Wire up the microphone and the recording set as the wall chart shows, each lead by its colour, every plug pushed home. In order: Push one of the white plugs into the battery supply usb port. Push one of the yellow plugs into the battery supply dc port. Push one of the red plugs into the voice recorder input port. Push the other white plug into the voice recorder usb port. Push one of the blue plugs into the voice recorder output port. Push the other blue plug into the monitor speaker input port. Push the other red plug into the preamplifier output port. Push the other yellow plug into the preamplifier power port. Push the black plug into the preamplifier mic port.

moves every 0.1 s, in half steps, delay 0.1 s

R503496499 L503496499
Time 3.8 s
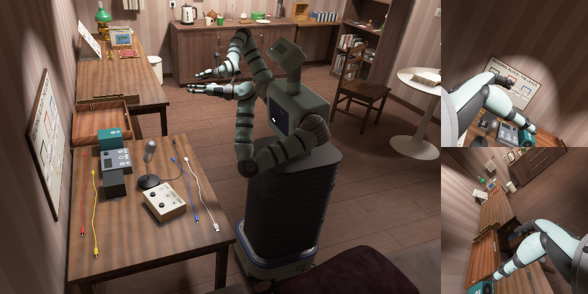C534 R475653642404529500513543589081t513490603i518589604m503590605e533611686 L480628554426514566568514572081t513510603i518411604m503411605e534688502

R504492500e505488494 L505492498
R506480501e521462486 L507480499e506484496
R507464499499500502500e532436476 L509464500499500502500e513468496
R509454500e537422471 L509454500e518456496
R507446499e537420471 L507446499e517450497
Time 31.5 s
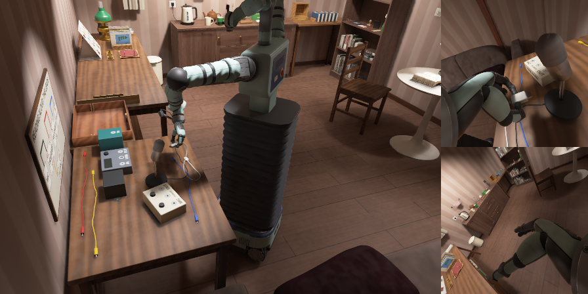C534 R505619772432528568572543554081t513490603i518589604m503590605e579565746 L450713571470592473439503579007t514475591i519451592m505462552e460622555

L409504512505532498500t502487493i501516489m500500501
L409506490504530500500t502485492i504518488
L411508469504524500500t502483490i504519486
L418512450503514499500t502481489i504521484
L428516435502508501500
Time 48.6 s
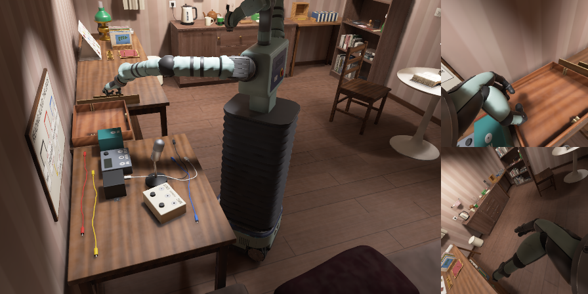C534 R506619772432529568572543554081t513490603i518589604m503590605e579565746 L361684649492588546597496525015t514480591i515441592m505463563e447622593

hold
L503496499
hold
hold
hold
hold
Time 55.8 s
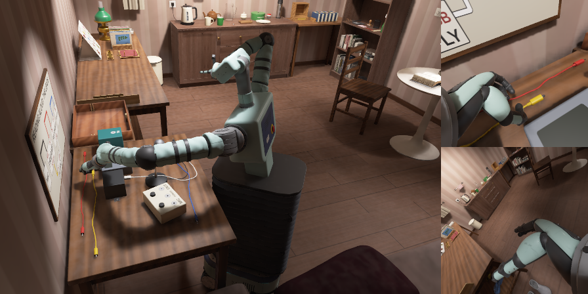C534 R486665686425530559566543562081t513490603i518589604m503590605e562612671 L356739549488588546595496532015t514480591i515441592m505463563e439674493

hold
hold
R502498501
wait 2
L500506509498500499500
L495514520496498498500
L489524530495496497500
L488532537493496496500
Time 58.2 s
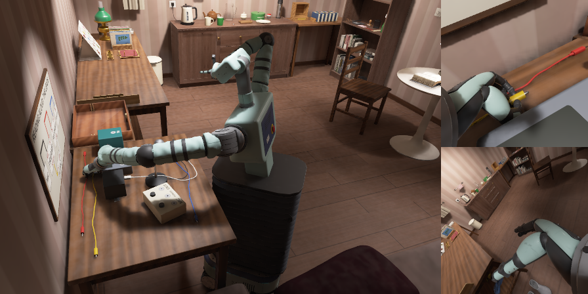C534 R485665686425530559566543562081t513490603i518589604m503590605e561612671 L352751558488590541594496535002t515472590i516452591m505463560e435683508

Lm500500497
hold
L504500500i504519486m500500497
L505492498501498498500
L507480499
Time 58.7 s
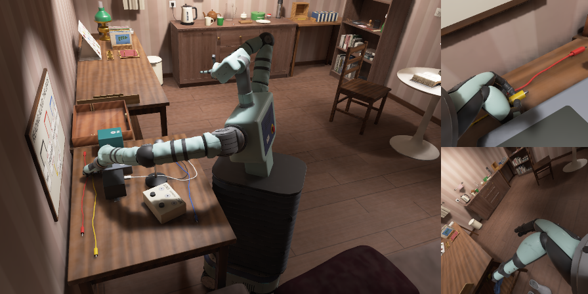C534 R486665686425530559566543562081t513490603i518589604m503590605e561612671 L352750558489590541593496535001t515471590i516452591m505463556e435683508

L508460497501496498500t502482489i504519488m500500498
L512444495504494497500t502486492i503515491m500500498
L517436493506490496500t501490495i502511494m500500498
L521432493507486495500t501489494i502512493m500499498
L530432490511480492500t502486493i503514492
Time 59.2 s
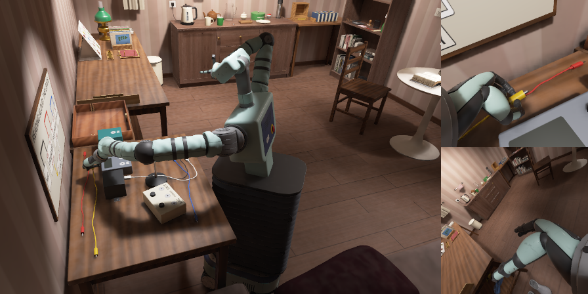C534 R486665686425530559566543562081t513490603i518589604m503590605e561612671 L354738557488589543591492541001t515472590i516452592m506463553e436675503

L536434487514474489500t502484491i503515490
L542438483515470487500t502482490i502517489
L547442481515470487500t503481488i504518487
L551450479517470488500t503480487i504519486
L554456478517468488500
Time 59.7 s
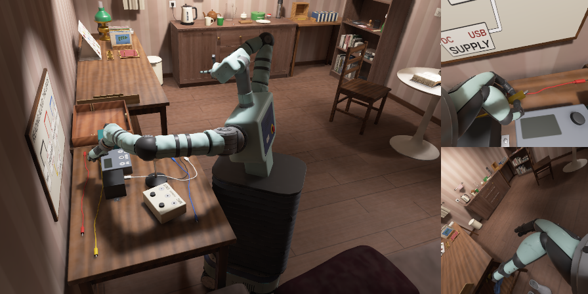C534 R485665686425530559566543562081t513490603i518589604m503590605e561612671 L365721553483584552576477561001t514471590i516453591m506462552e439663492

L557464475515468487500t503480488
L559470476515470487500
L560478474515470487500
L560486474515470487500
L562492475515470487500
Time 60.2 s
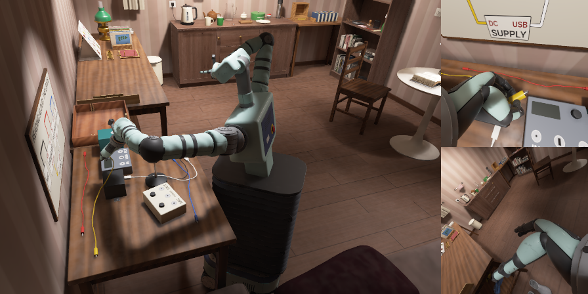C534 R485665686425530559566543562081t513490603i518589604m503590605e561612671 L380713547474577558552460576001t514471590i516452591m506462552e446657481

L560496474515470487500
L558504473515470487500
L557512475517468488500
L554518478517468488500
L551524479515470487500
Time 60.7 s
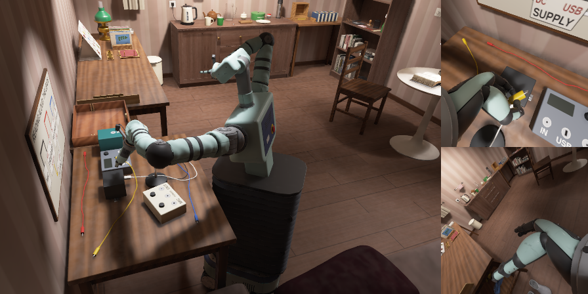C534 R485665686425530559566543562081t513490603i518589604m503590605e561612671 L396715540464571561523444579001t514471590i516452591m506462552e454656472

L547530481515470487500
L544534484515470487500
L537540485515470487500t504482489i504518488
L532546489514470489500t503483490i503516489e503510495
L526550493513474491500t503488494i502512493e498510499
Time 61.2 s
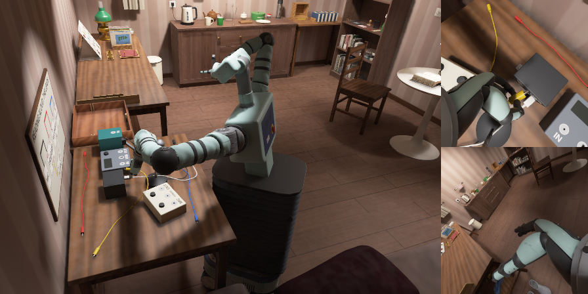C534 R485665686425530559566543562081t513490603i518589604m503590605e561612671 L407725535454566559494431572001t515471590i515453591m506462552e459658466

L519552494511480492500t502491496i502509495
L513550496507484495500
L510544498506488496500
L507534499504492497500
L505520498503496499500
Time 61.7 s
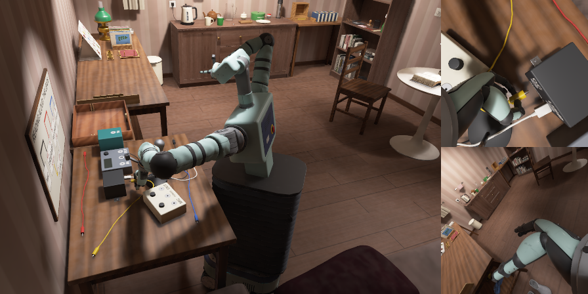C534 R485665686425530559566543562081t513490603i518589604m503590605e562613671 L410739534448564556478426564002t515472590i517452592m506462552e458663466

hold
L503500499
hold
hold
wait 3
L496496500501494498500
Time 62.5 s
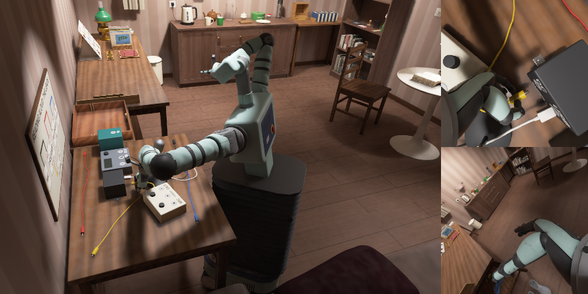C534 R485665686425530559566543562081t513490603i518589604m503590605e561613671 L411741534447564556477426563002t515472590i517452592m506462552e457664466

L491498500501488498500
L489498499500486500500
L489498499500486500500
L490498497
L493496496500498500500
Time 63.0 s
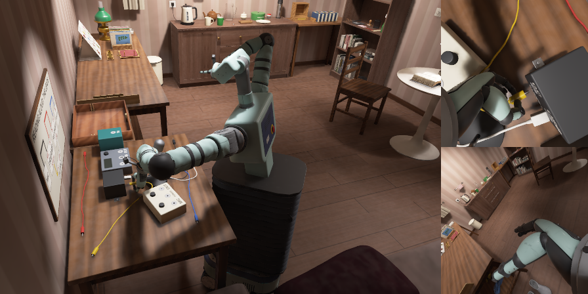C534 R485665686425530559566543562081t513490603i518589604m503590605e561613671 L408741533443564551471426560002t515472590i517452592m506462552e456665468

L493496496
L493496496
L493498496
L493498496
Lt503489495i501511494
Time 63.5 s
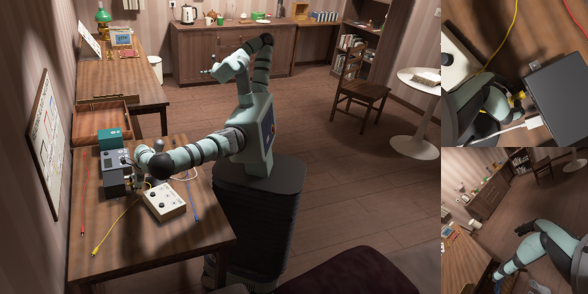C534 R485665686425530559566543562081t513490603i518589604m503590605e561613671 L405741532442564551470426560002t515472590i517452592m506462552e455665468

L498496499t503487493i501513492
Lt503485492i502514491
Lt503483491i503516490
Lt504481489i504518488
Lt504480488i504519486
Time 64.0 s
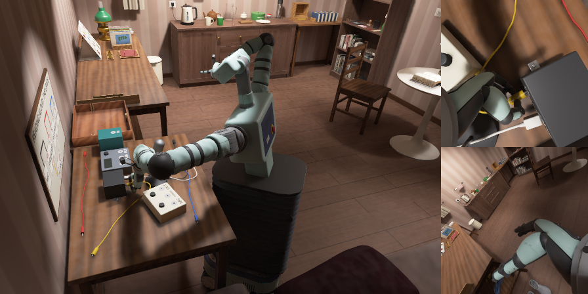C534 R486665686425530559566543562081t513490603i518589604m503590605e561613671 L405741532442564551470426560002t515471590i516452592m506462552e455665468

hold
hold
L494498495
L488498492
L485496490
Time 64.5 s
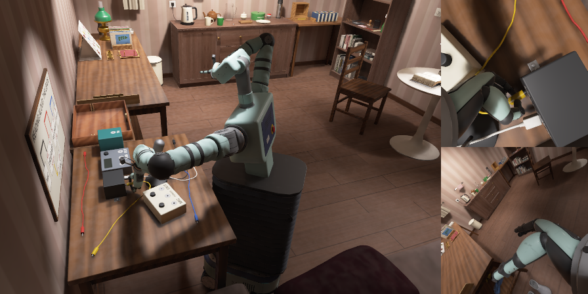C534 R486665686425530559566543562081t513490603i518589604m503590605e561613671 L404741532442564551470426560001t515471590i515453592m506462552e455665468

L480496490
L477496488
L478496491
Lt504481488
L485496495
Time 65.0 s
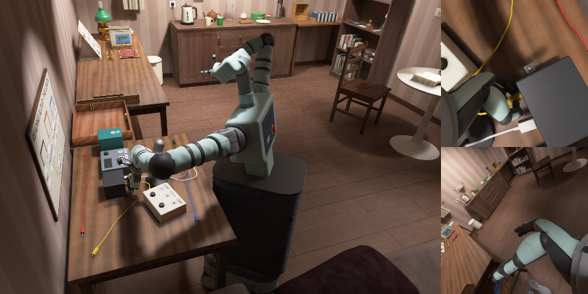C534 R486665686425530559566543562081t513490603i518589604m503590605e561613671 L402741531442564550470426560001t512470589i515452592m506462552e455665468

hold
L491496496500500500500
L501498498
L510498503
L508498502
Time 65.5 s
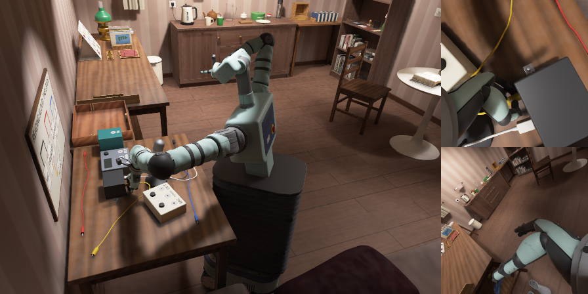C534 R486665686425530559566543562081t513490603i518589604m503590605e561613671 L402741531442564550470426560000t511470589i515452592m506462552e455665468

L506498501t504483490i504518487
Lt504482489i504519487
Lt505481488i505519486
L502496501i504519486
hold
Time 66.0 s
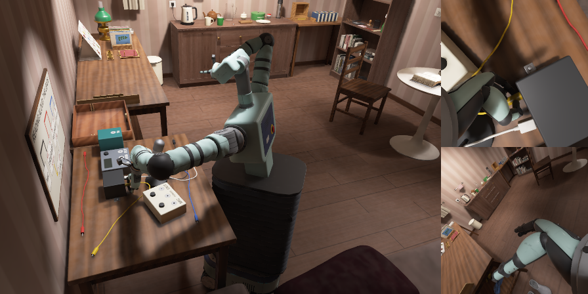C534 R485665686425530559566543562081t513490603i518589604m503590605e561613671 L402741531442564550470426560001t512471589i515452592m506462552e455665468

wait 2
Lt504483491i504517489
Lt501493497i501508496
Lt500501500i500501500
Lt500501500i500499500
Lt500501500i500499500
Lt500502499i500498499
Lt500505501i500496499
Lt501509501i499490499m500501504
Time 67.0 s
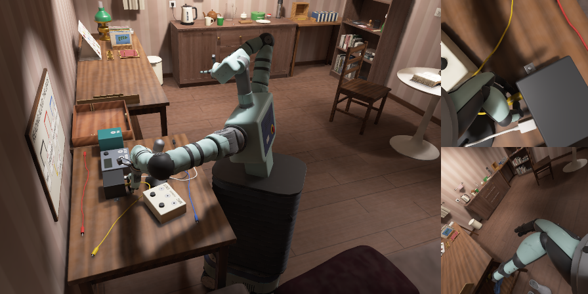C534 R485665686425530559566543562081t513490603i518589604m503590605e561613671 L402741531442564550470426560005t512474589i515449592m506462552e455665468

L503496499t501506501m500501505
Lt502503500i499495500m500500505
Lm500500505
Lm500500505
Lm500501503
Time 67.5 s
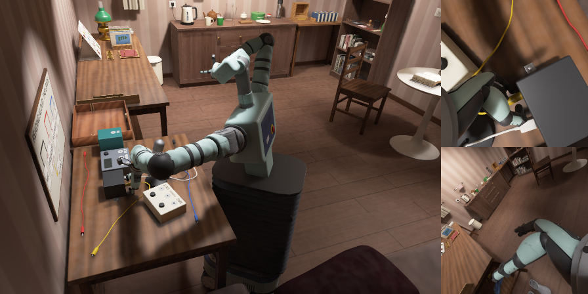C534 R485665686425530559566543562081t513490603i518589604m503590605e562613671 L402741531442564550470426560016t514481590i514441592m506463558e455665468

Lm500500503
Lm500500503
L505494498
L511488492m499499503
L519474485
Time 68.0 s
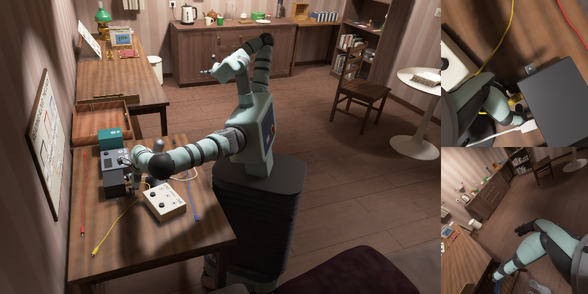C534 R485665686425530559566543562081t513490603i518589604m503590605e561613671 L403741531442564550470426560016t514480590i514441592m506464562e456665468

L526456479t500499500i500501500m500500499
L532436480t500498500i500503499
L538420483t500499500i500501500
L533410487
L523404489
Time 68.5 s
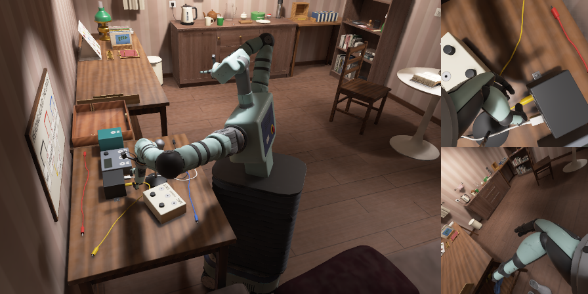C534 R485665686425530559566543562081t513490603i518589604m503590605e561613671 L410727526442564550470426560014t514479590i514443591m505464562e465657461

L514400489
L507396490
L504396491
L504398491
L504400491
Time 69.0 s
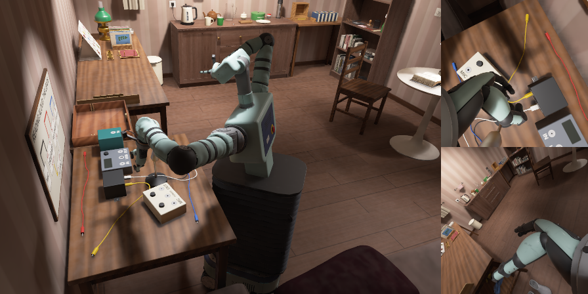C534 R485665686425530559566543562081t513490603i518589604m503590605e561613671 L414700523442564550470426560014t514479590i514442592m505464562e475650457

L504404493
L503424495
L504450497
L503472499
hold
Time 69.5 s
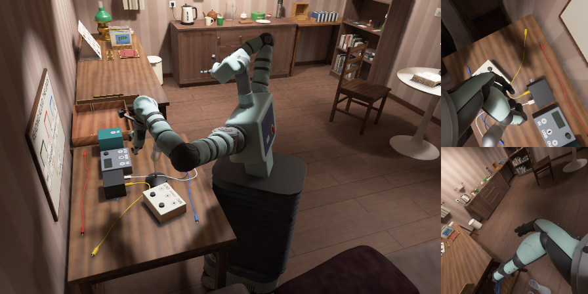C534 R485665686425530559566543562081t513490603i518589604m503590605e561613671 L415679521442564551470426560014t514479590i514442592m505464562e476648457

hold
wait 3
L503496504503500499500
L503498513506502496500
L504498522512504495500
L506498532518504491500
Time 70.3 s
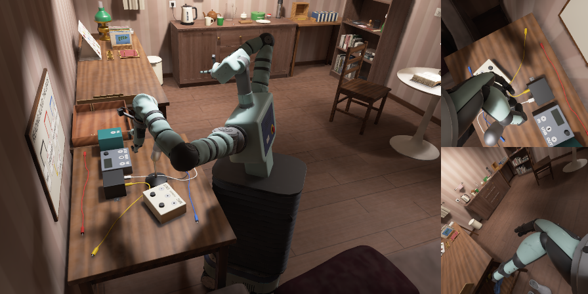C534 R485665686425530559566543562081t513490603i518589604m503590605e561613671 L415678522444564552469425558014t514479590i514442592m505464562e476648458

L505496543524506487500
L507492553531506487500
L510486561538504483500e487496509
L510480570544504479500e484498510
L507470575551502479500e480500513
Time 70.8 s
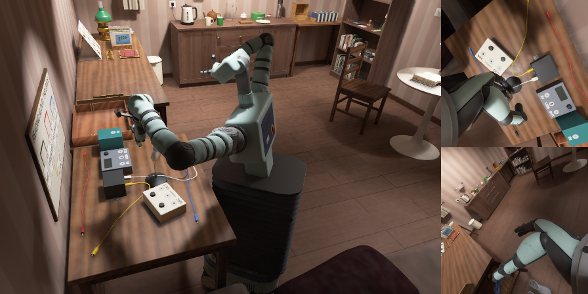C534 R485665686425530559566543562081t513490603i518589604m503590605e561613671 L416676537455553572460416536014t514479590i514442592m505464562e471647460

L505458579555496474500e480500513
L500444580562492471500e479498516
L492432579566488466500
L479420572571482462500
L464412563573474456500e475502519
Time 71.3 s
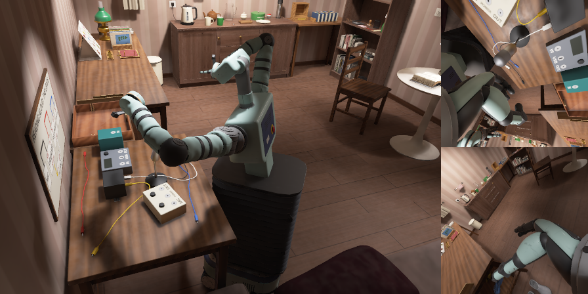C534 R485665686425530559566543562081t513490603i518589604m503590605e561613671 L416663558459523589438422492014t514479590i514442592m505464562e466648464

L448408550572468451500e474502521
L431408535570462445500e473504522
L414418520568458440500e473506522
L399432505566454435500e472508524
L391454490561450428500e472510524
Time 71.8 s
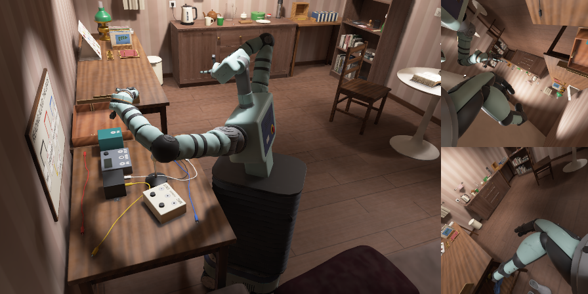C534 R485665686425530559566543562081t513490603i518589604m503590605e561613671 L398639570434493575426483434014t514479590i514442592m505464562e459648470

L386480478556450423500e474508525
L389504471551450420500e473508527
L399532470543452414500e473512527
L412554470538458414500e475510528
L430572474534460414500e474512530
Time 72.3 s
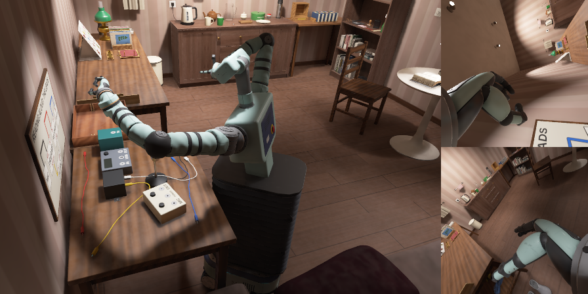C534 R485665686425530559566543562081t513490603i518589604m503590605e561613671 L364640563413531538489564424014t514479590i514442592m505464562e451649478

L451584482529466411500e477512529
L473586487525470414500e478512527
L492574485524472416500
L506558479525474419500
L518542478524476425500
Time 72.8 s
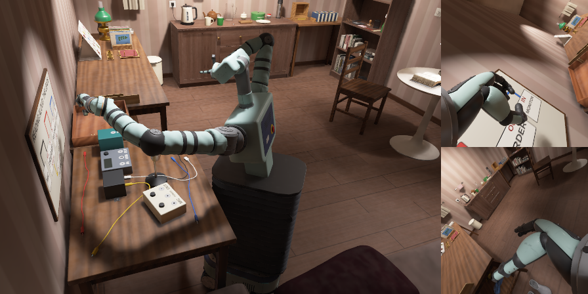C534 R485665686425530559566543562081t513490603i518589604m503590605e562613671 L355664557452581533564558450014t514479590i514442592m505464562e447651484

L527530482523480431500
L532520489521486437500
L534512495519490445500
L534506499514492453500
L531500500513494462500
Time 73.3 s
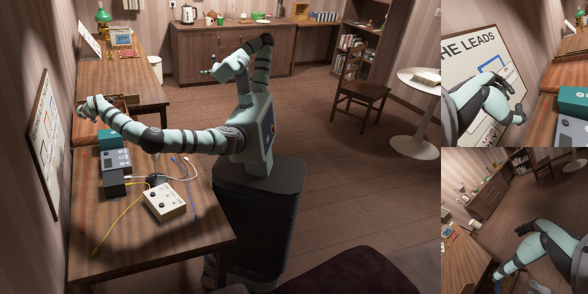C534 R485665686425530559566543562081t513490603i518589604m503590605e562613671 L363672554496589546593520469014t514479590i514442592m505464562e446650485

L527496500511498470500
L522496500507500477500
L515496501504500484500
L509496500502500492500
L504496500502500496500
